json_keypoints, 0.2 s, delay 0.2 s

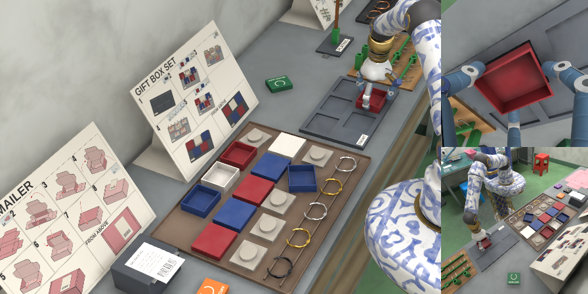R 411 -508 39, 6 -8 -100, 86 50 1, 80, tips 0 -50 147, 42 22 147, -42 23 147. Base. Camera -47 1073 1172, 42 -65 -63, -86 -50 -6
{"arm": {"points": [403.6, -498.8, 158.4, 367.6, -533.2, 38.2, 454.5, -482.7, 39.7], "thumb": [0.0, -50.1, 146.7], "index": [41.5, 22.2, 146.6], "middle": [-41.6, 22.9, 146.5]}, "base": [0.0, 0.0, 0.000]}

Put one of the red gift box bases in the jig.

{"arm": {"points": [405.5, -501.8, 154.0, 372.5, -528.2, 33.8, 446.6, -485.2, 34.6], "thumb": [0.0, -40.4, 145.9], "index": [34.6, 15.9, 145.6], "middle": [-33.3, 14.5, 145.3]}, "base": [0.0, 0.2, 0.000]}
